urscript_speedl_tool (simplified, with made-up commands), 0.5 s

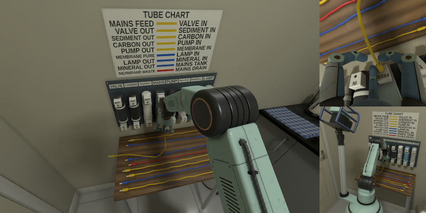R 28 584 552, -5 97 25, -76 -20 62, 27, tips 0 -22 132, 18 11 133, -19 11 133. Base. Head -8 36. Camera 1547, 0 59 81, 100 0 0

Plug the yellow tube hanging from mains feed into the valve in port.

speedl(in_tool([0.062, 0.001, -0.094, -0.01, 0.01, -0.03]), a=5)
rq_move(209)
set_thumb([0.000, 0.000, 0.000])
set_index([0.000, 0.000, 0.000])
set_middle([0.000, 0.000, 0.000])
set_base([0.000, 0.000, 0.000])
set_head([0.00, 0.00])
